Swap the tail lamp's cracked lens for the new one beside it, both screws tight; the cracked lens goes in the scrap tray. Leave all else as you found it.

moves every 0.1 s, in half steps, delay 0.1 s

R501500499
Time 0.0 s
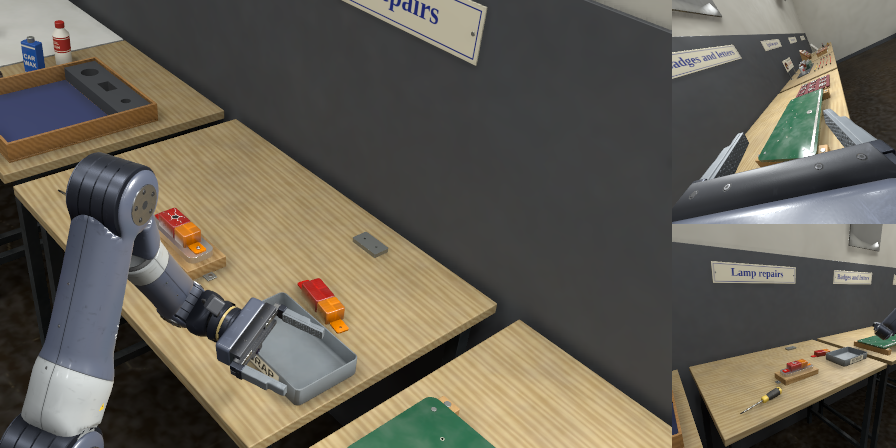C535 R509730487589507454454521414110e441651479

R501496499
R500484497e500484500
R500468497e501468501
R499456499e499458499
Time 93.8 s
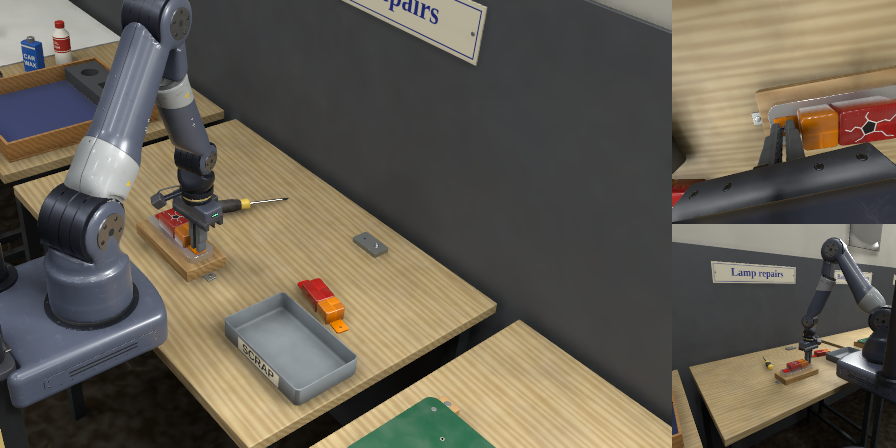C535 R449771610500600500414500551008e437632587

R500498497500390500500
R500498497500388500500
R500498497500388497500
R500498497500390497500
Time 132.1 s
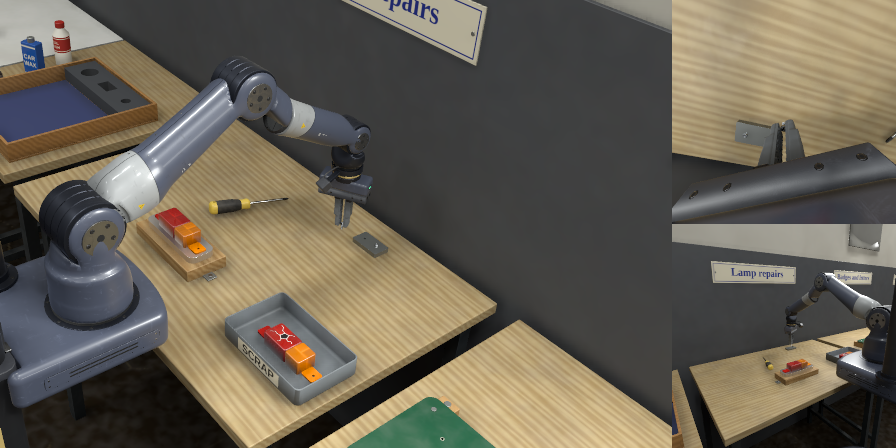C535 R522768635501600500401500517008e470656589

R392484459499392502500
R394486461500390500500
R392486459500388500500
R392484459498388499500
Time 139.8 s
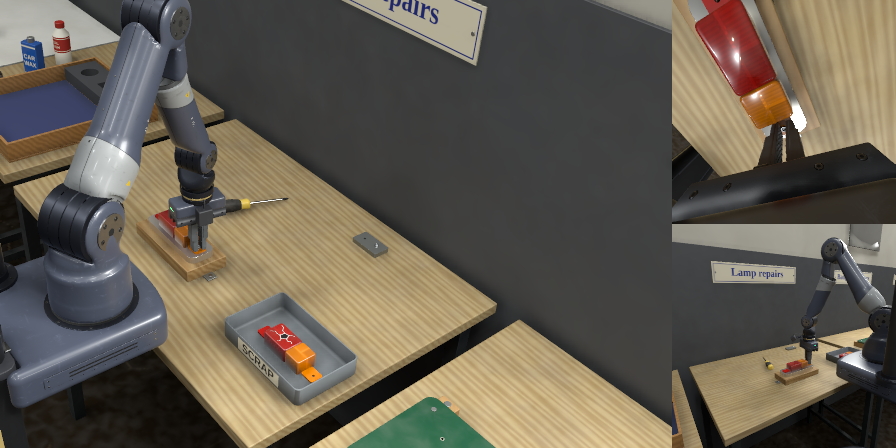C535 R449771610500600499594500534008e437632587

R501498498501604498500
R501494498500564500500
R501490498500522500500
hold
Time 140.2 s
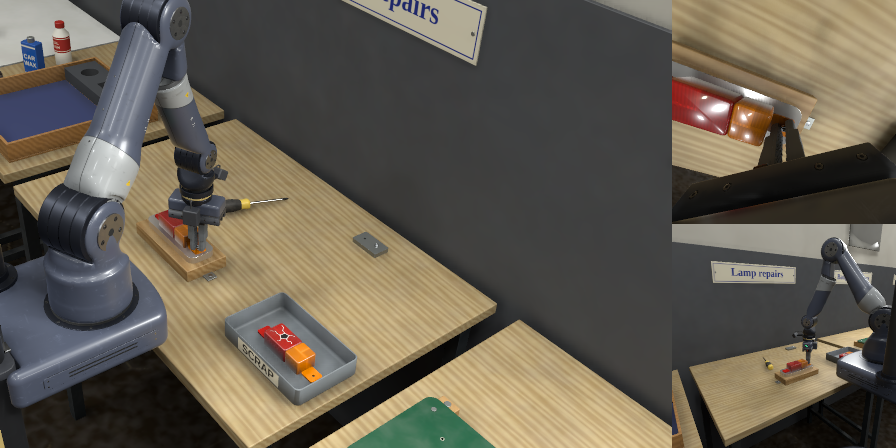C535 R449771610500600499597500475008e437632587

hold
R501490498500500500510
R501490498500500500505
hold
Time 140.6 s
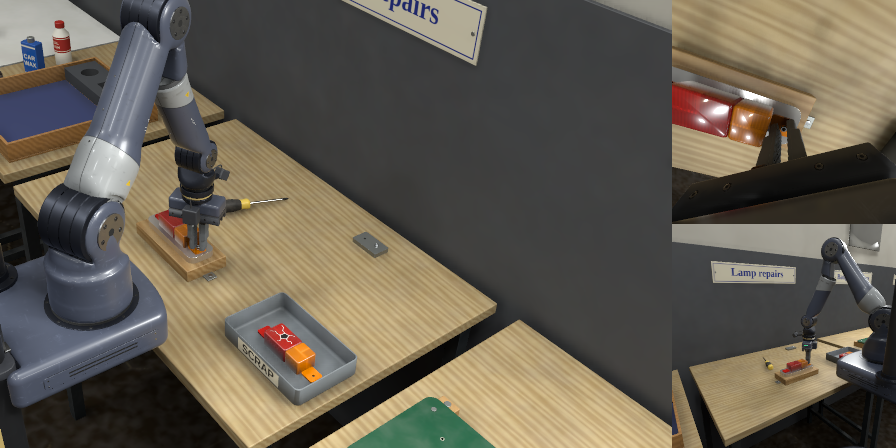C535 R449770610500600499597500475015e437631586

hold
hold
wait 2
R500486497
R502472497502498501500
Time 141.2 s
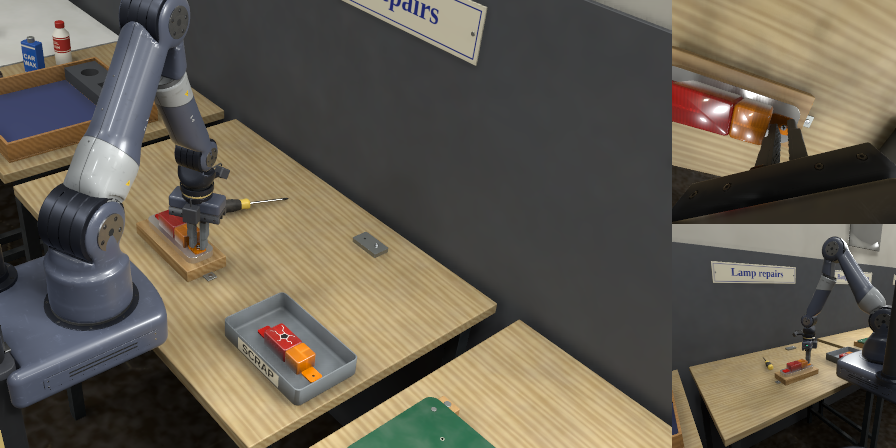C535 R449769610500600499597500475013e436630585

R520460500502484501500
R546458506501468498500
R581476517501444498500
R609498526500424500500
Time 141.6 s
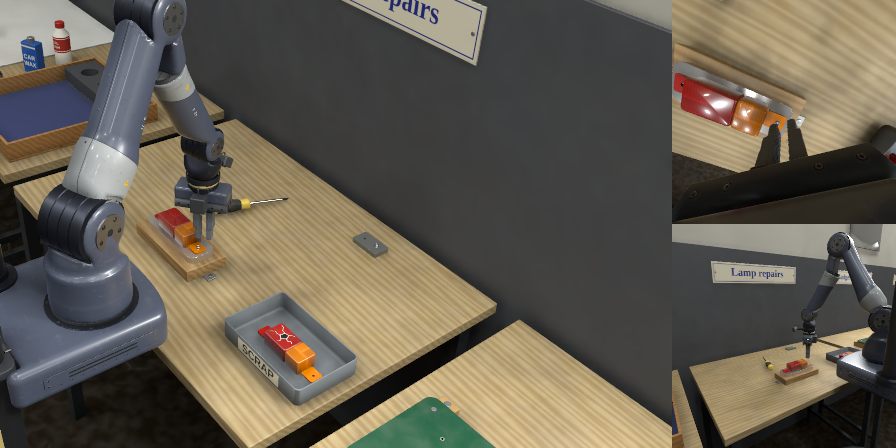C535 R456761611500600500600500493013e439627579

R621508531498416499500
R623508530498414499503
R620508528500414500500
R622508529500412500500
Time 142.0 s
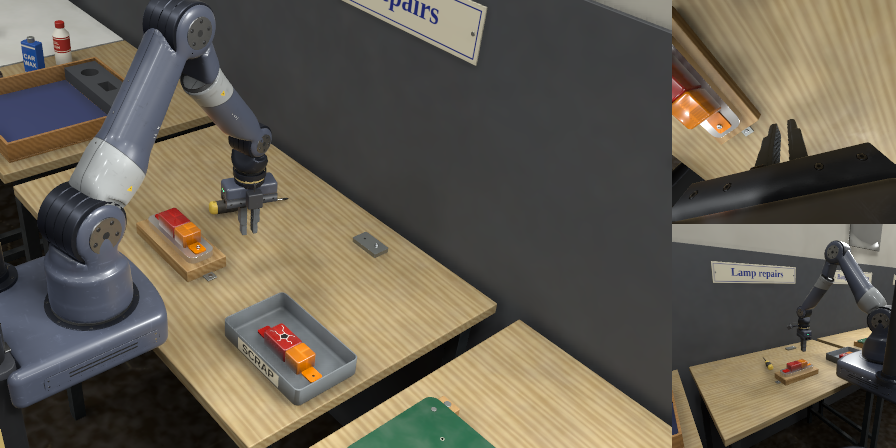C535 R482763617500600499585501552016e453636582

R619508529501414498500
R619508529501414498500
R619508529501414498500
R618508528501416498500
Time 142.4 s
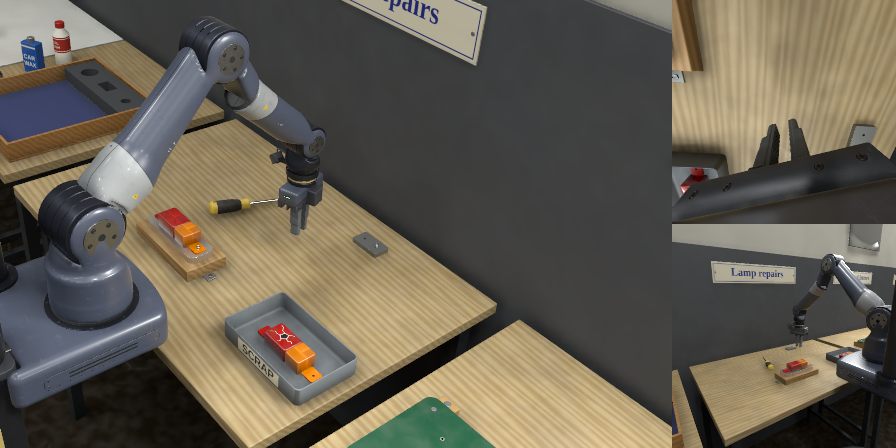C535 R512765625499600500528501596016e467649584

R613506527501418498500
R604504525501424498500
R593504524501432498500
R587506522501438498500
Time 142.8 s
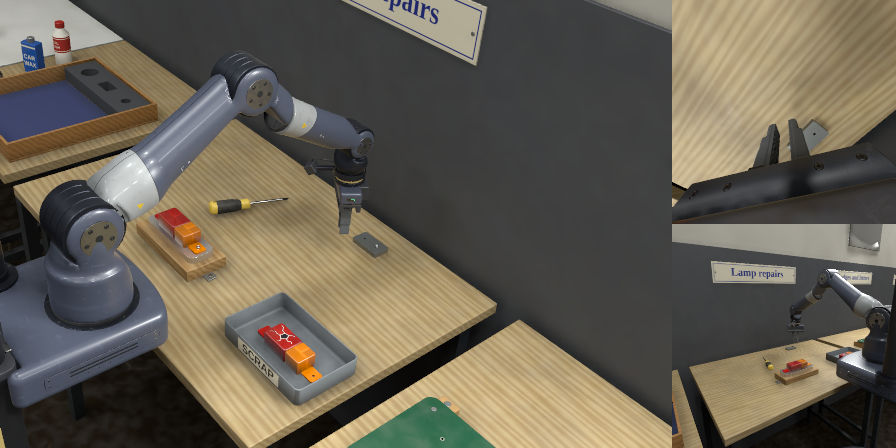C535 R533767630499600500477500597016e478666586

R572512518501448498500
R559520515501456498500
R535522510500474497500
R516522502500488497500
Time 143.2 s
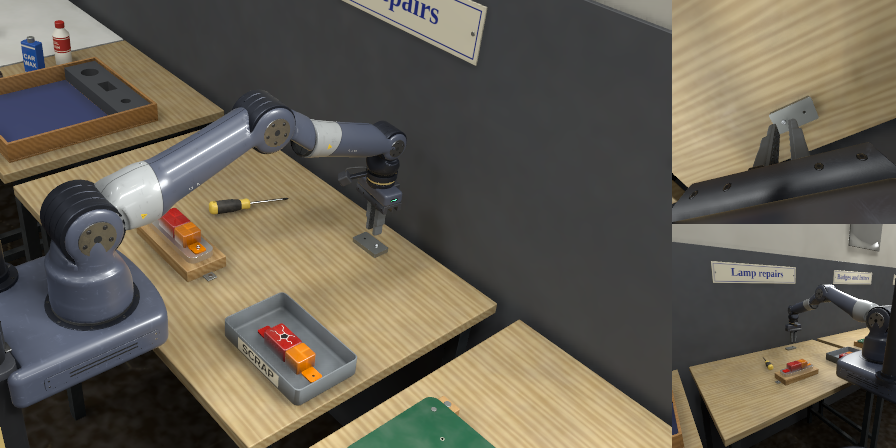C535 R548771634499600499444500583016e484684588

R503510500
hold
R500498500
hold
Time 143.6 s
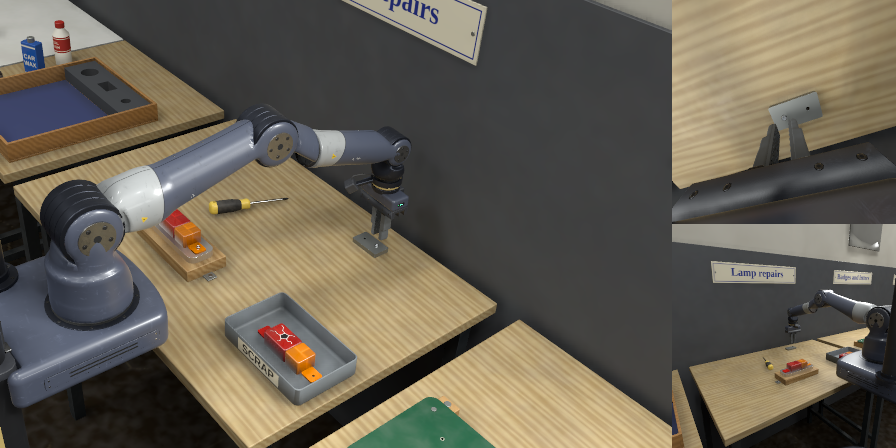C535 R549773634500600499441501581016e484686588

hold
hold
hold
R497498498
hold
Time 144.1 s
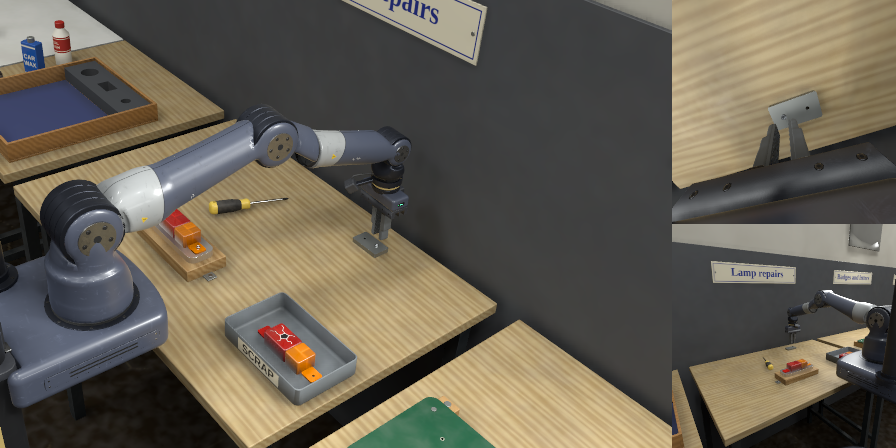C535 R549773634500600499441501581016e484685588

hold
R498498499
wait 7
R497506498
R497516498502500501500
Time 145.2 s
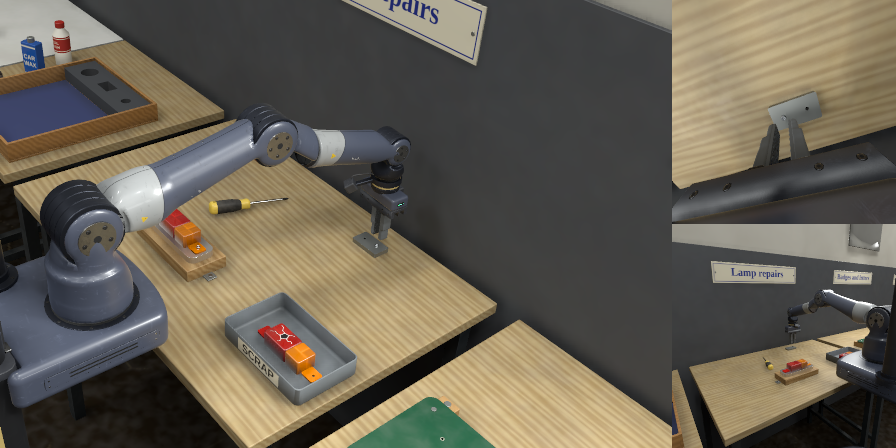C535 R549774634500600499441501581016e484685588

R497526498
R497530498503500500500
R497524498
R498514496
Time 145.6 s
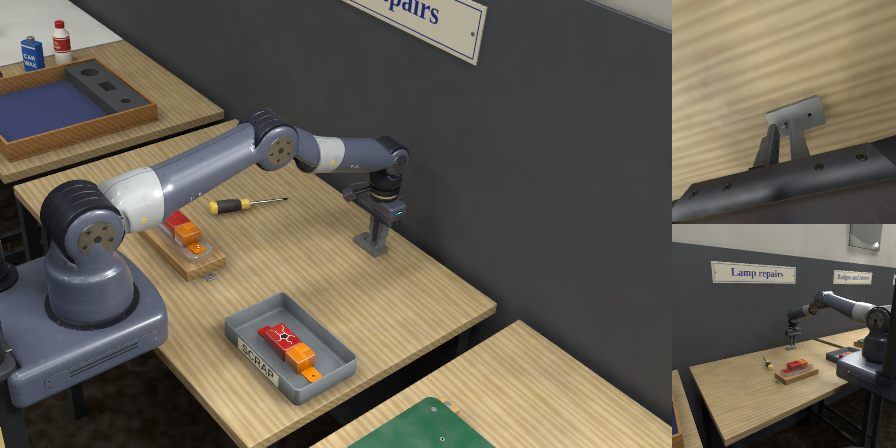C535 R548780634500600501441499581016e485688588

R498504499
hold
R498498499500500500484
hold
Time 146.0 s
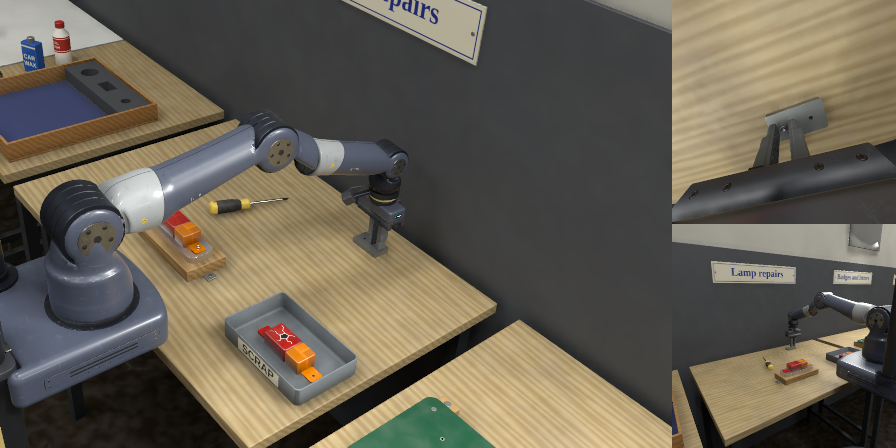C535 R548780634500600501441499581011e485689588

hold
hold
hold
hold
R498486499
